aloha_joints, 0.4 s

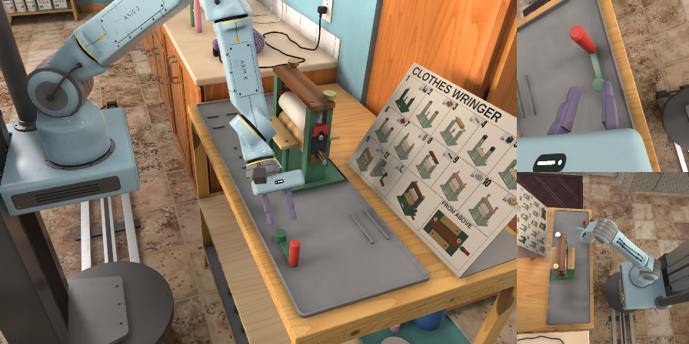R joints 18 48 -20 119 -115 27 -12, 427 -367 60, -1 -68 -74, -99 12 -10, 34. Torso joints 521. Base. Camera 176 -967 644, 28 76 -58, 94 -34 1
[0.308, 0.840, -0.342, 2.082, -1.999, 0.476, -0.202, 0.48, 0.521, 0.000, 0.000, 0.000]

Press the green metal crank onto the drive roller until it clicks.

[0.297, 0.872, -0.372, 2.081, -2.102, 0.500, -0.240, 0.48, 0.521, 0.000, 0.000, 0.000]
